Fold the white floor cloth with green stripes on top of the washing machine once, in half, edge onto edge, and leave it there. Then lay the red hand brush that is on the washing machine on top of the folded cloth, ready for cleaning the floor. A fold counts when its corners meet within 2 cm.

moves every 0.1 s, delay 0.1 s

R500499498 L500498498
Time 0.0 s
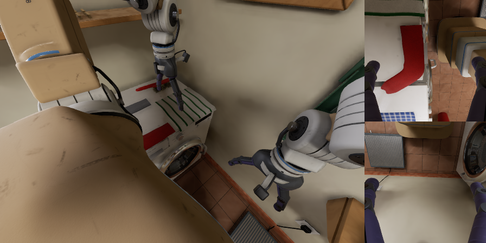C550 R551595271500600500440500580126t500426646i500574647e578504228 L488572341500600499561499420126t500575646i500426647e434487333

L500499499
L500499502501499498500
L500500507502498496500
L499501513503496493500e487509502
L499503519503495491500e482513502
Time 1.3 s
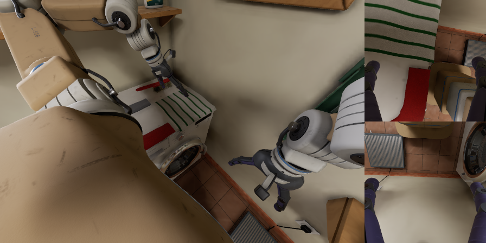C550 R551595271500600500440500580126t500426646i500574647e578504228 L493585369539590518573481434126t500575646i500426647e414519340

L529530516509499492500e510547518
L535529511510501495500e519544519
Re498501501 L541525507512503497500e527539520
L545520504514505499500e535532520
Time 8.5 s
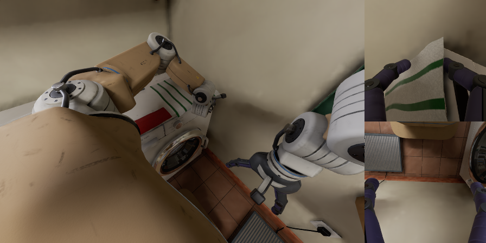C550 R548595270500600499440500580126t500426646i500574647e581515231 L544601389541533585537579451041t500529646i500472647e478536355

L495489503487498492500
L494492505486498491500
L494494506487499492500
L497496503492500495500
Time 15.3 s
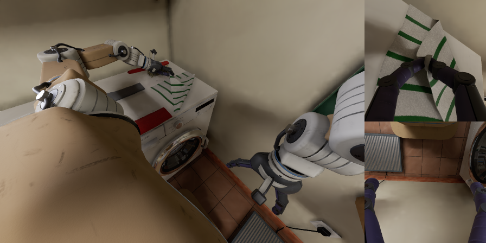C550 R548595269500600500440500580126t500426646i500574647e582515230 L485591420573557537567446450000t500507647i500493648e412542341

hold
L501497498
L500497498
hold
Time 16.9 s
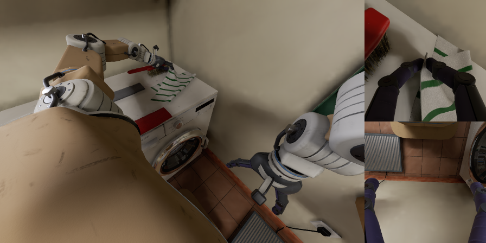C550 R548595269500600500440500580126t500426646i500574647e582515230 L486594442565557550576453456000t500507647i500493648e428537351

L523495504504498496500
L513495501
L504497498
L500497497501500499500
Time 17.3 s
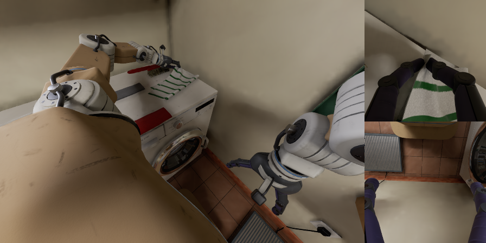C550 R548595269500600500440500580126t500426646i500574647e582515230 L496592445566552554575451456000t500507647i500493648e433538353

hold
hold
L500498498
hold
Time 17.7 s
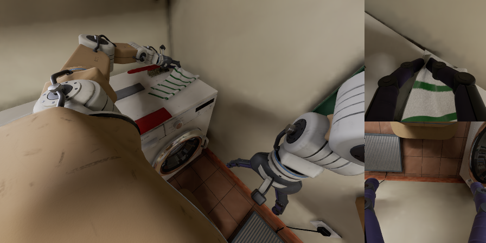C550 R548594269500600500440500580126t500426646i500574647e582515230 L496592445567551555575450455000t500507647i500493648e432539353

hold
L510498502501499499500
L520500506502498498500
L525504507503497497500
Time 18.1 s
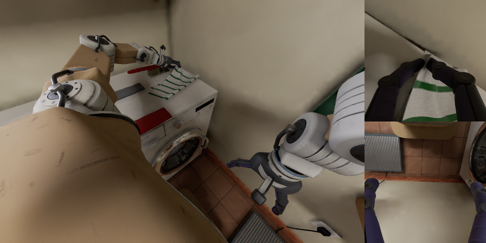C550 R548594269500600500440500580126t500426646i500574647e582515230 L497593446567550555574450456000t500507647i500493648e434539353

L524509506503497496500
L518514503503496496500
L511515500503496496500
L505508498
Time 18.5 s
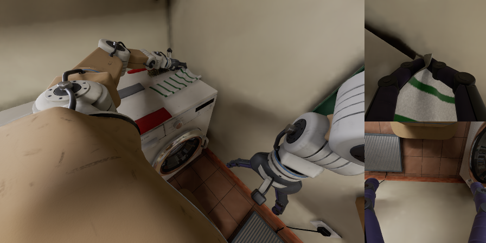C550 R548595269500600500440500580126t500426646i500574647e582515230 L507597449566545560574448457000t500507647i500493648e442544355

L501502497
hold
L500497498
hold
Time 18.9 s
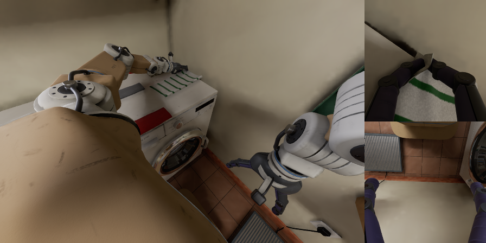C550 R548594269500600500440500580126t500426646i500574647e582515230 L508600449566543562574447458000t500507647i500493648e444546356

Lt500483492i500523488
L499496498t500495496i500511493
L499495499t500517500i500486499
L499495499501500501500t500531499i500469499
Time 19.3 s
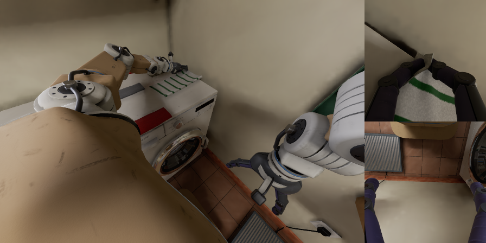C550 R548595269500600499440500580126t500426646i500574647e582515230 L508600449566543562574447458000t500507647i500493648e444546356

L500496499501500502500t500533499i500465499
L498497500502500503500t500520499i500476500
L497497501502500504500i500488499
L495498502502499504500t500501500i500491500
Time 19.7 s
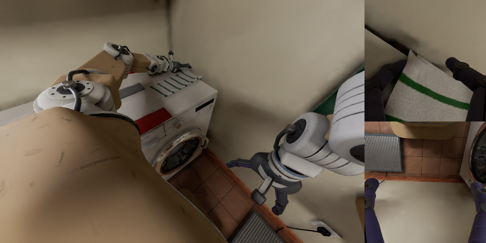C550 R548595269500600500440500580126t500426646i500574647e582515230 L508599450565543563575451456058t500540646i500466646e444545356

L495497504502499504500i500491500
L494495505503500505500
L494490505503500506500i500493500
L495483503503500507500i500499500
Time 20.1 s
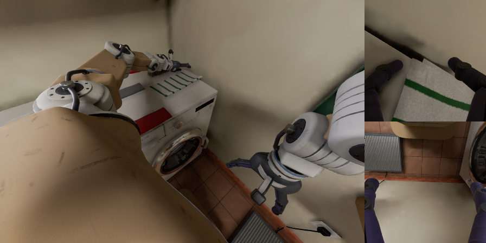C550 R548595269500600499440500580126t500426646i500574647e582515230 L506598453562545564578457455066t500541646i500458646e445544356

L494476501503501509500i500502500
L492469498502502510500i500504500
L490464495501503510500
L486465492500505511500
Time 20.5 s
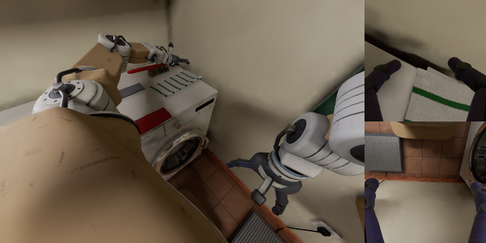C550 R548594269500600499440500580126t500426646i500574647e582515230 L503590454557550565582468452066t500541646i500458646e443538356

L485471491499506511500
L490482493499504507500
hold
hold
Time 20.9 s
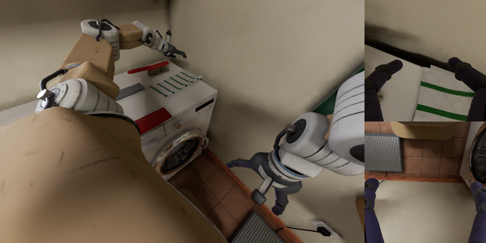C550 R548595269500600499440500580126t500426646i500574647e582515230 L498579452554557561582480447064t500540646i500460646e439530355

hold
L510504495
L520512492
L524519491
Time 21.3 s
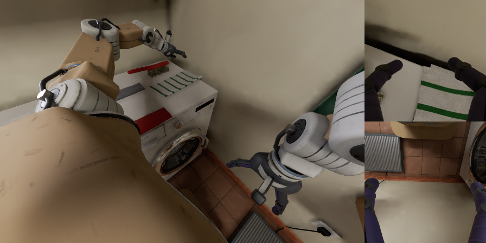C550 R548594269500600500440500580126t500426646i500574647e582515230 L501581451554558561582480447064t500540646i500460646e441531355

L522524492
L517526493
L513526494
L507522495
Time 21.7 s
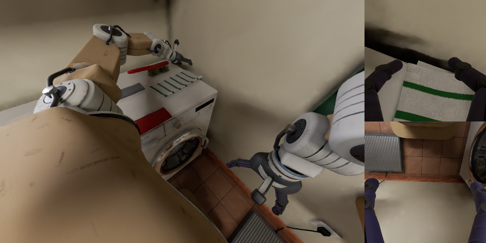C550 R548595269500600500440500580126t500426646i500574647e582515230 L508591449554558561582480447064t500540646i500460646e445534356

L503517496
L500510497
L499505498
L500501498
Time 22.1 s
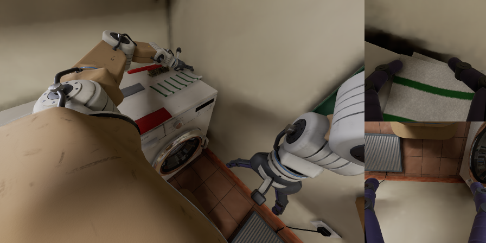C550 R548594269500600500440500580126t500426646i500574647e582515230 L510599448554558561582480447064t500540646i500460646e447538357

L500501498
hold
hold
L500499497
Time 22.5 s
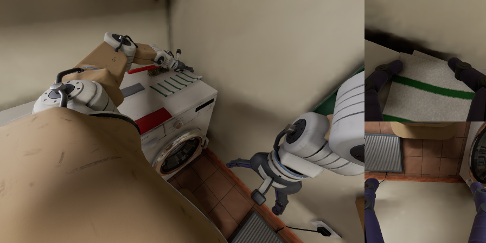C550 R548594269500600500440500580126t500426646i500574647e582515230 L511601448554558561582480447063t500540646i500460646e448539357

L500499496i500500501
L500500496
L500501497
L502502497
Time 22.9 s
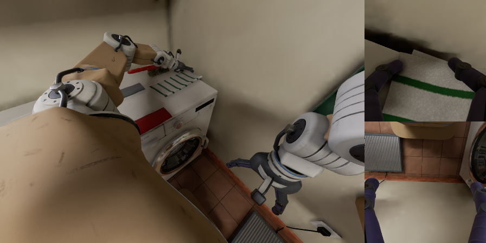C550 R548595270500600500440500580126t500426646i500574647e582515230 L511601448554557562582480447063t500540646i500460647e447539357

L504502497i500499500
L507502497
L508502497
L508502497i500501501
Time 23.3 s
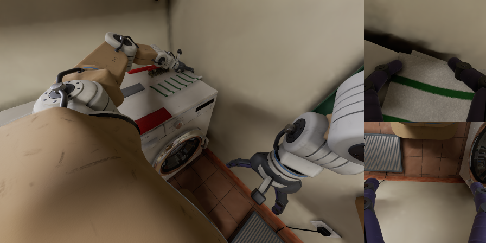C550 R548595270500600500440500580126t500426646i500574647e582515231 L512601448554557562582481447065t500540646i500459646e449539357

L507502498i500502501
L507502498
L505502497
Li500502501
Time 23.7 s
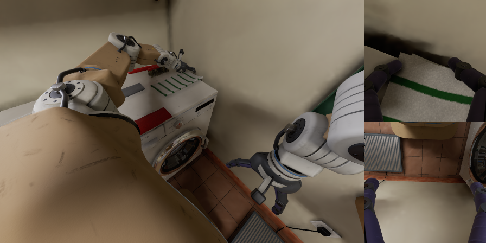C550 R548595270500600500440500580126t500426646i500574647e582515231 L515601448553557562582481447065t500540646i500459646e451539358

L502502497i500503501
hold
Li500503501
Li500503501
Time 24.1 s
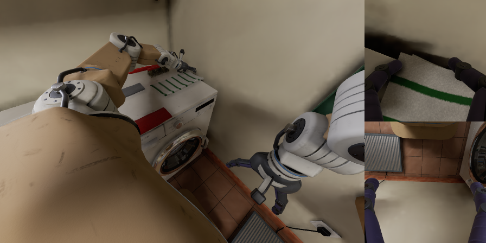C550 R548595270500600500440500580126t500426646i500574647e582515231 L515601448553557562582481447065t500540646i500459647e452539358

hold
Li500503501
L501498496499500500500t500491500i500510500
L501488494499498500500t500488500i500512500
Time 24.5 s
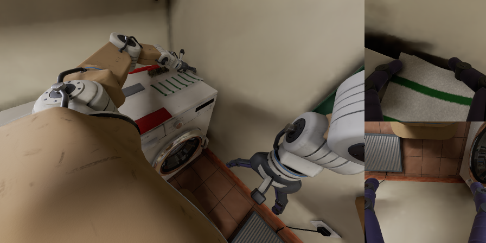C550 R548595270500600500440500580126t500426646i500574647e582515231 L515601448553557562583481447064t500540646i500460647e452539358

L499481492499494501500t500488500i500512500
L497483488501489503500t500492500i500508500
L496490485502485505500t500493498i500511497
L496494484501484507500t500497500i500503500
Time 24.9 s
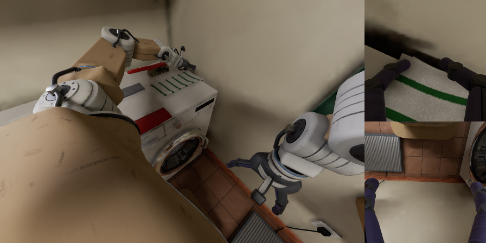C550 R548594269500600499440500580126t500426646i500574647e582515230 L514596445546558567587483454039t500528646i500472647e448535357

L496496485501484507500t500493498i500510497
L497498486501483506500t500483495i500523492
L497500486500482506500t500498500i500503500
L497503486499482506500t500504502i500494503
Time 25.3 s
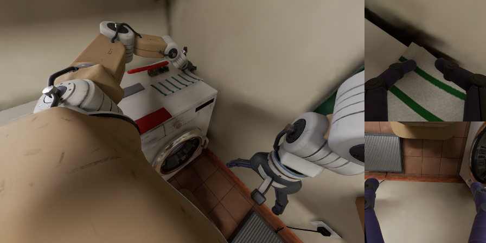C550 R548594269500600499440500580126t500426646i500574647e582515230 L512595439521560577598493479008t500514643i500489642e454531357

L497505486499483505500
L497507487500485504500i500493502
L498508490500488503500
L498510494
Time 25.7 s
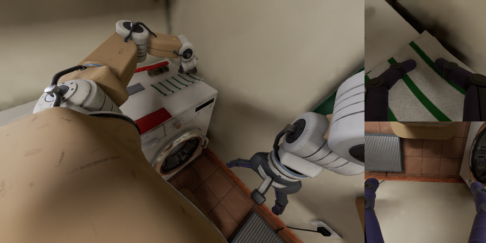C550 R548594269500600499440500580126t500426646i500574647e581515230 L510598434499561579600499502026t500522646i500479647e465532357

L499510497499498501500
L499508498
L501504497
L502501495
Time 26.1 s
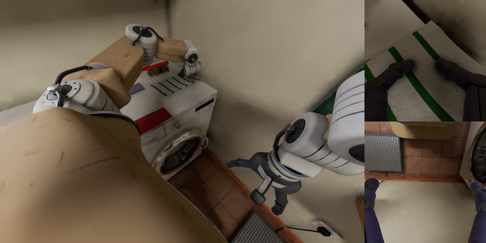C550 R548594269500600500440500580126t500426646i500574647e581515230 L510602434495562579600500505027t500522646i500478647e467534357

L502500491t500501500
L503500486
L503500482
L502500479
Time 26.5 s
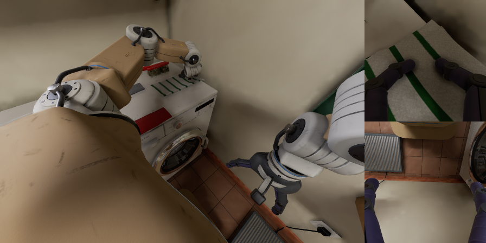C550 R548595270500600500440500580126t500426646i500574647e581515230 L511602431496561579600500505027t500522646i500478647e467534357

L500500478t500501501
L498500479
L495500480
L494500483
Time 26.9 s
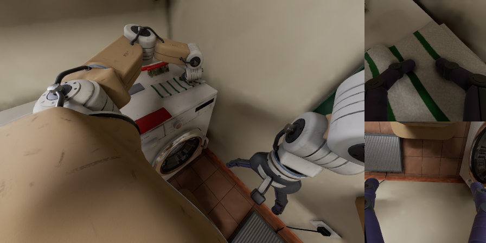C550 R548595270500600499440500580126t500426646i500574647e581515231 L511602423496561579600500505028t500523646i500478646e466534357

L494500486
L495500490
L497497494
L498492497
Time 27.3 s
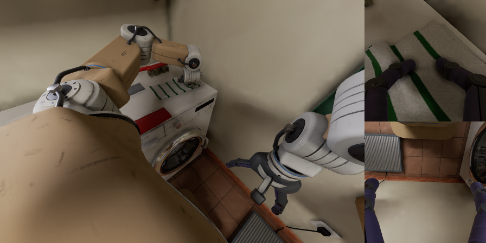C550 R548595270500600499440500580126t500426646i500574647e581515231 L509602418496561579600500505028t500523647i500478646e464533357

L500487502500499500500t500499499
L502483511500498500500
L504485522500496500500
L505491531500495500500
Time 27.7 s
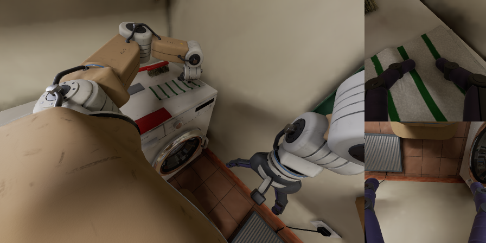C550 R548594270500600500440500580126t500426646i500574647e581515230 L509597421494562578600500507027t500522646i500478647e466531357

L504498534500496500500
L503501531500497500500
L502501522501498500500
L501500510
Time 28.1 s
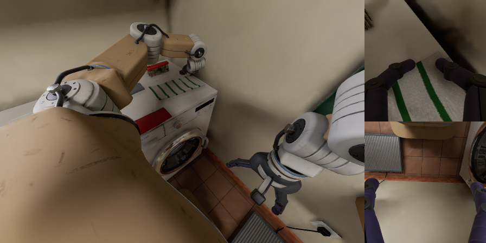C550 R548595269500600500440500580126t500426646i500574647e581515230 L511598435489562577599501514027t500522646i500478647e474533355

hold
hold
hold
hold
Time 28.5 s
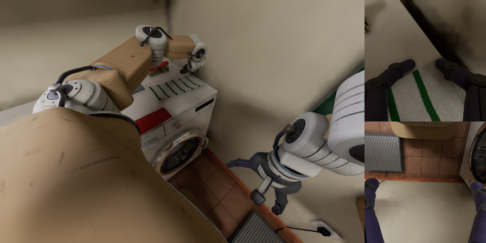C550 R548594269500600500440500580126t500426646i500574647e581515230 L511598437489562578599500514027t500522646i500478647e475534355

hold
hold
hold
L486492487499503500500
